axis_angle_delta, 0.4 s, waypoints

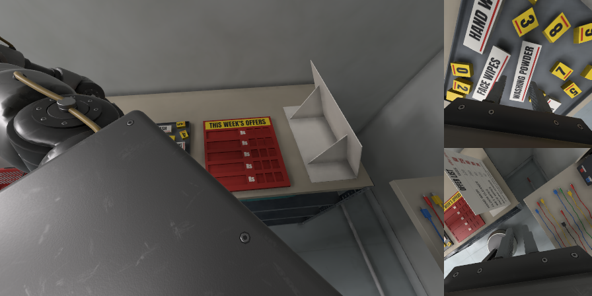R 624 -274 470, 23 19 -96, 47 -88 -6, 20. L 137 621 57, 1 0 -100, -41 -91 0, 48. Base. Head 44 58. Camera 100 48 720, 38 37 -85, 70 -72 0

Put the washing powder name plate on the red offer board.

right position: 0.0 0.0 0.0; rotation: -0.35 0.81 -0.47 0.2
left position: 1.1 -1.6 -0.3; rotation: -0.28 0.38 -0.88 0.7
base: 0.0 0.0 0.0
head: -0.1 0.0
